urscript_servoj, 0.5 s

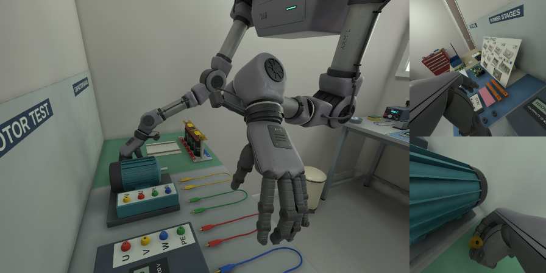R joints 21 -1 46 18 -33 -31, 552 -223 41, 0 0 -100, 95 32 0, 20, tips 15 29 124, 22 65 125, 5 64 125, -11 40 60, -27 37 55. L joints -12 -7 117 -42 -88 81, 356 349 275, 20 -1 -98, -9 -100 -1, 96, tips 15 12 123, 26 -105 124, 5 -106 125, -16 -106 122, -40 -102 103. Torso joints 752. Base. Camera 516 551 499, -33 -86 -39, -94 35 2
servoj([0.3680, -0.0200, 0.8012, 0.3197, -0.5715, -0.5362]) # right
rq_move(201) # right
set_thumb([0.015, 0.029, 0.124]) # right
set_index([0.022, 0.065, 0.125]) # right
set_middle([0.005, 0.064, 0.125]) # right
set_ring([-0.011, 0.040, 0.060]) # right
set_little([-0.027, 0.037, 0.055]) # right
servoj([-0.2030, -0.1141, 2.0473, -0.7375, -1.5423, 1.4144]) # left
rq_move(0) # left
set_thumb([0.015, 0.012, 0.123]) # left
set_index([0.026, -0.105, 0.124]) # left
set_middle([0.005, -0.106, 0.125]) # left
set_ring([-0.016, -0.106, 0.122]) # left
set_little([-0.040, -0.102, 0.103]) # left
set_torso([0.752])
set_base([0.000, 0.000, 0.0000])

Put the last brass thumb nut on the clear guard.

servoj([0.0416, 0.0471, 1.4498, 0.1130, -0.8452, -0.1121]) # right
rq_move(240) # right
set_thumb([0.019, 0.060, 0.111]) # right
set_index([0.021, 0.049, 0.119]) # right
set_middle([0.005, 0.048, 0.118]) # right
set_ring([-0.011, 0.041, 0.057]) # right
set_little([-0.027, 0.039, 0.051]) # right
servoj([-0.2032, -0.1146, 2.0471, -0.7382, -1.5414, 1.4147]) # left
set_base([0.000, 0.000, 0.0001])
